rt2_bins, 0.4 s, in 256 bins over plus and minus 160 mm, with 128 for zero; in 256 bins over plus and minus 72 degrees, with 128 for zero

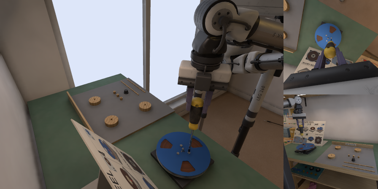R 699 16 242, -1 1 -100, -34 94 1, 31. Camera 1074 124 520, -66 -52 -55, -61 79 -1

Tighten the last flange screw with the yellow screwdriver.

0 130 129 128 128 127 219 205
